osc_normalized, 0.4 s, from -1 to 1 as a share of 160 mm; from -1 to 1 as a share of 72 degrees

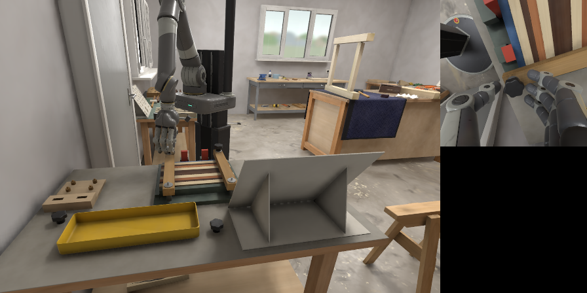R 399 214 955, 3 1 -100, 85 53 3, 51, tips 0 -38 176, 30 35 178, 0 36 178, -30 35 178. Base. Camera 957 1036 1353, -69 -62 -37, -68 73 3

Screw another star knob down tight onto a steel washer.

[0.000, 0.000, 0.007, -0.001, 0.001, -0.118, 0.74, 0.000, 0.069, 0.000, 0.000, -0.059, 0.001, 0.000, -0.063, -0.002, 0.000, -0.065, 0.001, 0.000, 0.000, 0.000]
